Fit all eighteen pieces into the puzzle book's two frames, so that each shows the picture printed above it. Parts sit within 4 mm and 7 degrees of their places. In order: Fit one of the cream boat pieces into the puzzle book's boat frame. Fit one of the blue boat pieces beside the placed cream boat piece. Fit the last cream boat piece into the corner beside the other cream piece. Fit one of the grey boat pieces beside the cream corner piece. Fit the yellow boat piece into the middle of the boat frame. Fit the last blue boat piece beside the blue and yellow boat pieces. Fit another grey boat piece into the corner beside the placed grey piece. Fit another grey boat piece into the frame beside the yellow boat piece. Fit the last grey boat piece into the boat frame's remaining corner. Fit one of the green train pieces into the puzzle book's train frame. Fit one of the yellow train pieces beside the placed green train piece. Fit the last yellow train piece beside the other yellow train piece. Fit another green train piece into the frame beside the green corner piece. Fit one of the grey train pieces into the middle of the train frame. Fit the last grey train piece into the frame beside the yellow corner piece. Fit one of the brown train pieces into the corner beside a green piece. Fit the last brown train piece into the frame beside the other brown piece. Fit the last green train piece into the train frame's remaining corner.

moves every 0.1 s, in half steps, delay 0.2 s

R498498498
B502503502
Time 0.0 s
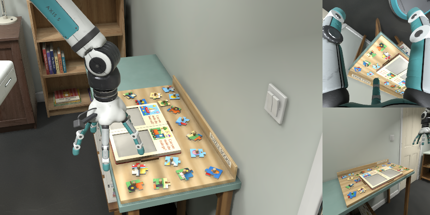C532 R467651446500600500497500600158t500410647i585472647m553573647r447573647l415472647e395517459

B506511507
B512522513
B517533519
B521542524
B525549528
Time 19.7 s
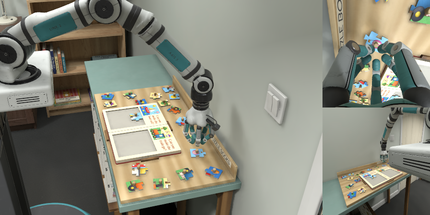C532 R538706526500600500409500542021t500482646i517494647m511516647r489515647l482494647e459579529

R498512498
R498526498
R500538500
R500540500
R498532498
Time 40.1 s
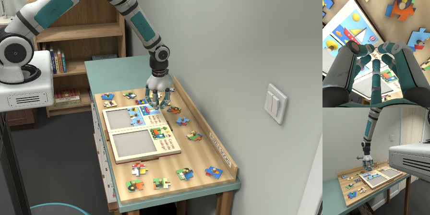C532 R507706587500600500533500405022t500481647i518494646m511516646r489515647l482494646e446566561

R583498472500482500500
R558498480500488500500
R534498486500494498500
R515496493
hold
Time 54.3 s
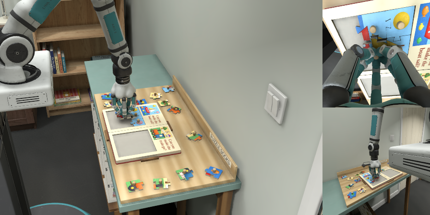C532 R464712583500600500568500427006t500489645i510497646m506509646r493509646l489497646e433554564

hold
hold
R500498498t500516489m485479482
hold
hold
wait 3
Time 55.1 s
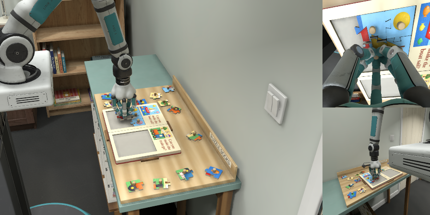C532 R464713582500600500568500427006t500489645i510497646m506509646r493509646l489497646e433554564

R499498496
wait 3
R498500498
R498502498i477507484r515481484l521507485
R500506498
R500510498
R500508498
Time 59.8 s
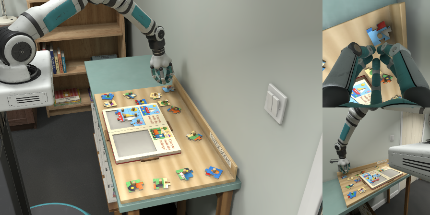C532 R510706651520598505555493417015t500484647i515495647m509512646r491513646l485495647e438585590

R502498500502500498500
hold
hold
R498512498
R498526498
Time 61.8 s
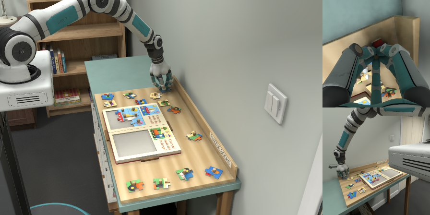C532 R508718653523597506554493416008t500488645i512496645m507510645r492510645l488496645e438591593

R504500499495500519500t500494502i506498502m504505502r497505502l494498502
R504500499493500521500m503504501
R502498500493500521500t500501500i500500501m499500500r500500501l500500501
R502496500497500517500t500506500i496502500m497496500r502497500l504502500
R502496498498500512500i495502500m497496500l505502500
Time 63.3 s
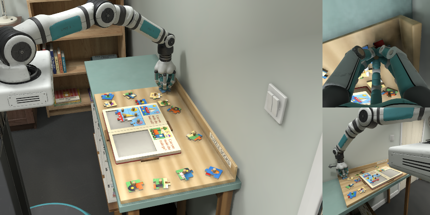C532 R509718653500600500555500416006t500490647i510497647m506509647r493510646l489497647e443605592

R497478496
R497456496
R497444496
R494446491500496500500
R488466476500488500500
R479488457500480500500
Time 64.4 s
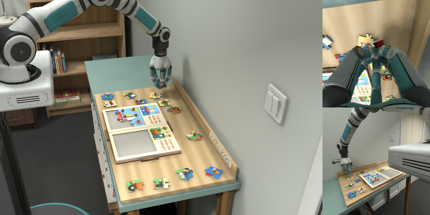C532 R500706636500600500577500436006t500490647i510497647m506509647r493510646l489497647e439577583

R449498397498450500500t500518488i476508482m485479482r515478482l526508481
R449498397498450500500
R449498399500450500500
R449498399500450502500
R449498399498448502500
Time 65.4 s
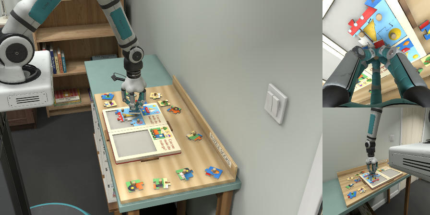C532 R472706581500600500596500527006t500490646i509497647m506509646r493510646l489497647e432551559

R482512466498484500500
R491518483498492500500t500516490i479507485m487482485r513481485l523508484
R497520494t500513492i483506488m489485489r510484488l519507487
R500514498
R498508498
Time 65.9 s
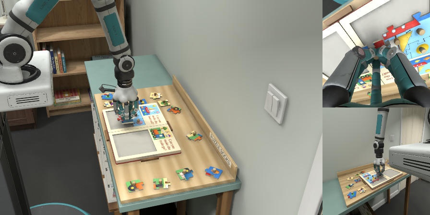C532 R467710570500600500590500544006t500490647i509497647m506509646r493510646l489497647e435552557

R498504498
R500502498
R500500498
hold
hold
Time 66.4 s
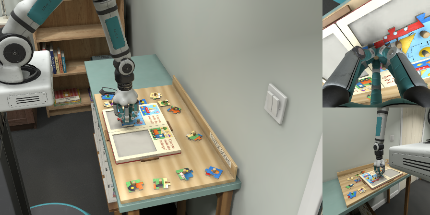C532 R467712570500600500590500544006t500490647i510497647m506510647r493510646l489497647e436554557

R497500496
R497502496
R500506498500498500500
R500508498
R500508498
R500506498
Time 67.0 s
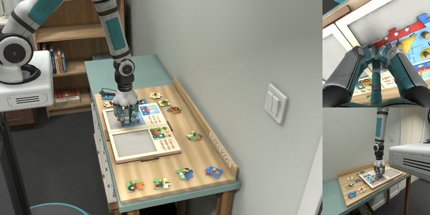C532 R467714570500600500589500545006t500490647i510497647m506510647r493510646l489497647e437555558

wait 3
Rt500506497i491503495m494492495r506491495l510504494
Rt500499500i499500500m500499500r500499500l501500500
Ri501500500m500501500r500501500l499500500
R498500498r500500499
Rt500500499i500500499m500501499r500500499l500500499
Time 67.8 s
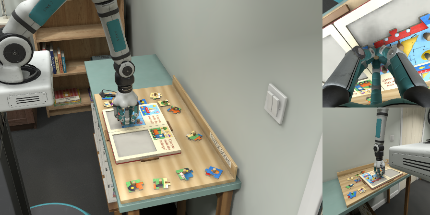C532 R467715570500600500589500545010t500488647i511497648m507511647r492512647l487496648e437555558

Rt500499499i501500499m501501499r499501499l499500499
Rt500496499i503499499m502503499r498503499l497499499
Rt500497500r498503500l496499500
Ri503499500m501501500r499502500l498499500
Rr500500501
R500490498t500497500i504498500m502501500r499501500l498499500
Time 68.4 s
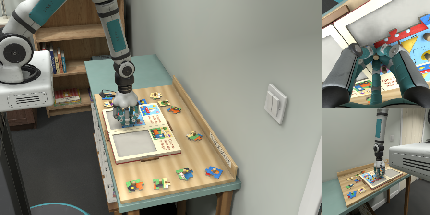C532 R467715570500600500589500545016t500485646i514496646m509514646r490514646l484495647e438556558

R500474498t500497500
R499462496
R499458494
R510466486
R528484475500502500500
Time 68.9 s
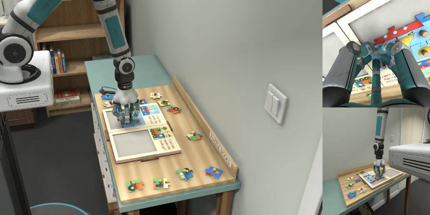C532 R467709570500600500589500545020t500482646i518494646m511515646r489515646l482495647e433550556

R548496458500504500500
R567500440500506500500
R580500430500506500500
R587498425500506500500
R589498423500506500500
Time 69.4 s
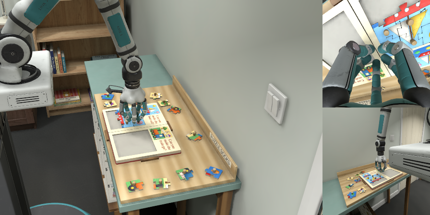C532 R479706559500600500591500542021t500482647i518494646m511515646r489515646l482494647e438552547

R590498420500506498500
R590498420500506498500
R589498423500506498500
R589498423498506498500
R589498423498506500500
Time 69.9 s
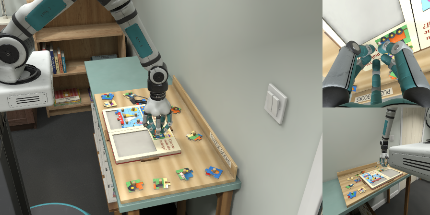C532 R505706538500600501593500537021t500482647i518494646m511515646r489515646l482494647e447561534

R589500423500506500500
R589500423500506498500
R589498423500506498500
R589498423500506498500
R583498428500506498500
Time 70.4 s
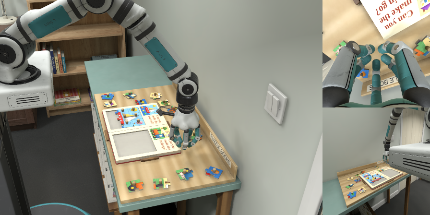C532 R530706516499600501595500531021t500482647i518494646m511515646r489515646l482494647e457576523

R575498437498506498500
R559498450498504498500
R537498468500502498500
R517498483
R505498495
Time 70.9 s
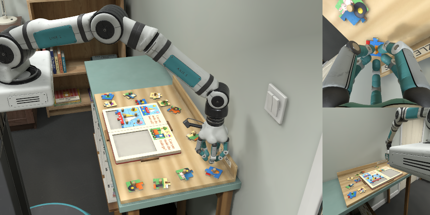C532 R550706499499600500596501527021t500482647i518494646m511515646r489515646l482494647e463595516

hold
hold
R498496500
hold
hold
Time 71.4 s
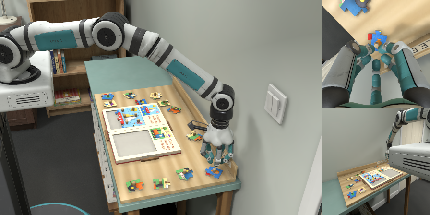C532 R551706498500600500596500527021t500482647i518494646m511515646r489515646l482494647e463596515

R498496502
hold
hold
hold
R498512500
R498526500
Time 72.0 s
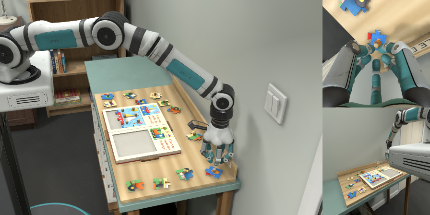C532 R552706498500600500596500527021t500482647i518494646m511515646r489515646l482494647e463596515

R496538501
R496542501
R498534500
R498522500t500502500i499500500m499499500r500499500l502500500
R496512501t500505500i496501500m498497500r502496500l505501500
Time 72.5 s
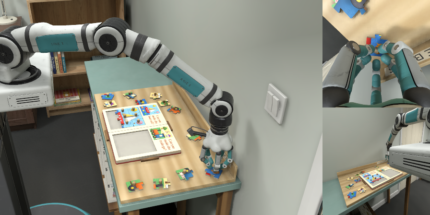C532 R551715498500600500596500527021t500482647i518494646m511515646r489515646l482494647e464603515

R498504498
R498500498t500505500i496502500m497496500r503496500l506502499
R498498500t500505500i496502500m497496500r503496500l506502499
Rt500505500i496502500m497496500r503496500l505502500
Rt500500499i495501500m500500499r503496500l501500500
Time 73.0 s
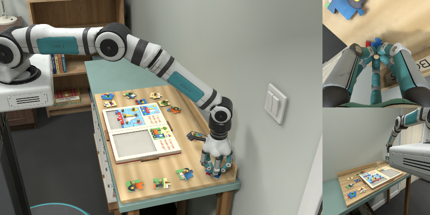C532 R551718498500600500596500527011t500487647i514495646m508511647r491511647l487496647e465604515

Rt500500499i495501500m500500499r500500499
R498496500t500506497i495501497m496494497r504495496l508502496
R498478500t500513494i486505490m490486492r510487490l517506490
R498458500t500516492i482506487m488483488r513483488l521507487
R496446501r512484488l520506487
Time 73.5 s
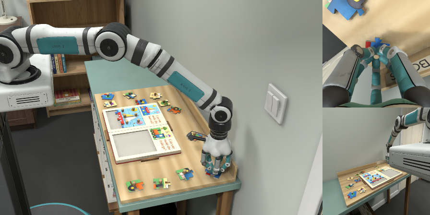C532 R551717498500600500596500527008t500489647i511496647m507510647r492510647l489496647e464603515

R491448506500498500500
R477466518500488500500
R461486533500476500500t500514491m488483487r512484487l520505487
R442496552500462500500
R424498567500452500500t500515491i482506488m487483486r512483487l521505486
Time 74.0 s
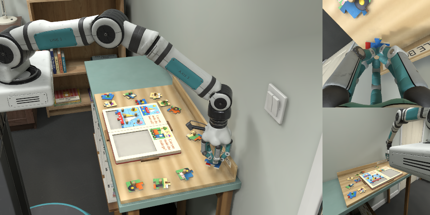C532 R548706500500600500594500533006t500490647i511496646m507510647r493510647l490497647e461589517

R413498577500446502500t500516490i481507487m486482485r513482486l522505485
R410496580500442502500i481507486m486481484r513482485
R408498580500442500500t500518488i479508484m485479482r515480483l525506482
R408498580500442500500t500519488i478508484m484478481r516479482l526507481
R410498580500442502500
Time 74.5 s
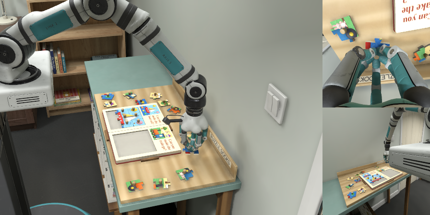C532 R527706520500600500568500574006t500490647i510497646m507509646r493509647l490497647e454570527

R410498580500444502500
R409498578500444502500l526506481
R409498578500442500500
R409498578502442500500
R409498578502442502500
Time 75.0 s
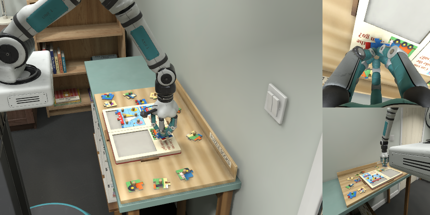C532 R502706543500600499518500598006t500490647i510497646m507509646r493509647l490497647e444558539

R409498578500442502500
R410498580500442502500
R410498580500444502500
R411498577502444500500t500519487i479508485m483478480r515479482
R411500575502442500500
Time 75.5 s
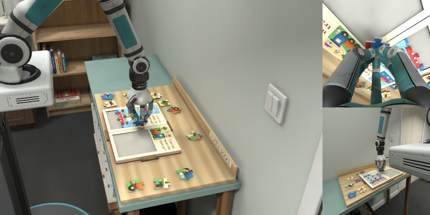C532 R477706565500600499463501593006t500490647i510496646m507509646r493509647l490497647e434551553

R411500575502444502500
R420500570500448502500
R432500558500456502500
R452506540502470502500
R469514523502482500500
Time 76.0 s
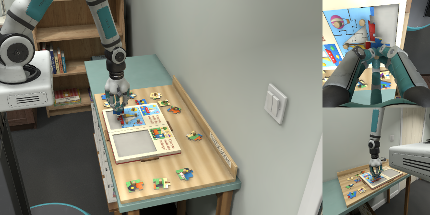C532 R454707586500600499421501561006t500490647i510497646m507510646r493509647l490497647e424548567

R487518508502492500500i480508486
R496518503
R500516498
R500510498
R500504498
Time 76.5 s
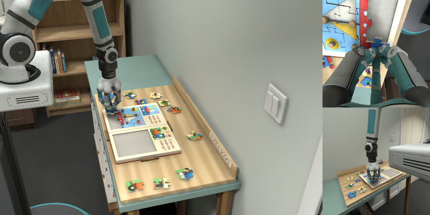C532 R448711591500600500414500551006t500490647i510497646m507510646r493509647l490497647e425552571

R498502498
hold
hold
hold
Rt500520487i481508487m483477479l526505481
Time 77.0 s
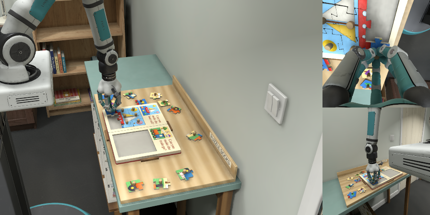C532 R448712591500600500414500552006t500490647i510497646m507509646r493509647l490497647e425552572

hold
R499500496
hold
R499498496
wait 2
R500500498500502500500
R502502498500506500500
R502506498
R500508498
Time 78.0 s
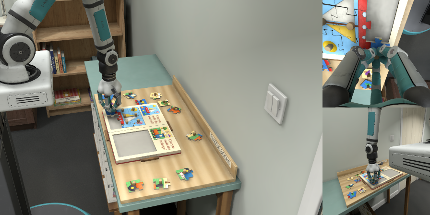C532 R448713591500600500415500553006t500490647i510497646m507509646r493509647l490497647e426553572

R498508498i482508487m483477478r516480482
R498506498
R499504496
hold
hold
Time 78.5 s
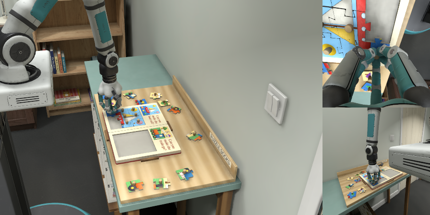C532 R449715591500600500416500554006t500490647i510497646m507509646r493509647l490497647e427554573

hold
Rt500511494i491504495m491487491r508489493l514503492
Rt500499500i499500500m500499500r500499500l501500500
R498500498i501500500m500501500r500501500l499500500
hold
Rt500500499i501500499m500500499r500500499l500500499
Rt500500499m501501499r500501499l500500499
Rt500497499i503499499m502503499r498503499l497499499
